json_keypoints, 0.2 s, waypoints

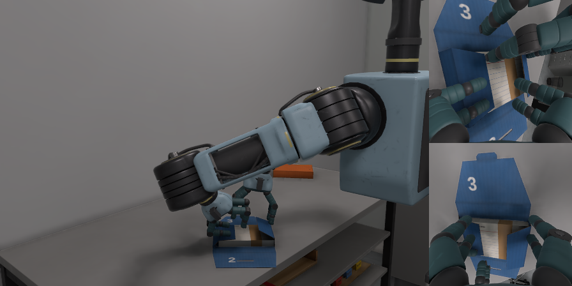R 456 -30 47, 10 14 -98, -72 -67 -17, 92, tips 19 -54 131, 19 54 131, -19 55 131, -19 -54 131. L 440 49 37, -23 -61 -76, -72 -42 55, 36, tips 19 26 110, 19 -26 111, -19 -24 109, -19 26 111. Base. Camera -268 865 496, 68 -70 -20, -72 -70 -1
{"right": {"points": [444.9, -46.9, 165.7, 496.8, 8.2, 56.9, 416.0, -67.3, 38.0], "thumb": [18.5, -54.4, 131.2], "index": [18.6, 54.1, 131.2], "middle": [-18.6, 54.6, 130.6], "ring": [-18.6, -54.1, 131.0]}, "left": {"points": [467.2, 122.2, 128.7, 419.8, 37.5, 52.7, 460.5, 61.4, 21.7], "thumb": [18.6, 26.2, 110.5], "index": [18.6, -26.5, 110.8], "middle": [-18.6, -24.0, 109.4], "ring": [-18.6, 25.9, 110.5]}, "base": [0.0, 0.0, 0.000]}

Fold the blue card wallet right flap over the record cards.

{"right": {"points": [445.5, -46.8, 162.2, 497.6, 8.3, 53.6, 416.8, -67.0, 34.5], "index": [18.6, 54.0, 131.3], "middle": [-18.6, 52.2, 131.0], "ring": [-18.6, -54.1, 131.5]}, "left": {"points": [467.2, 122.3, 124.5, 419.5, 37.0, 49.2, 460.0, 60.9, 17.8], "thumb": [18.6, 26.1, 110.3], "index": [18.6, -25.8, 110.1], "middle": [-18.6, -32.9, 114.3], "ring": [-18.6, 26.2, 110.6]}, "base": [-0.1, 0.0, 0.000]}
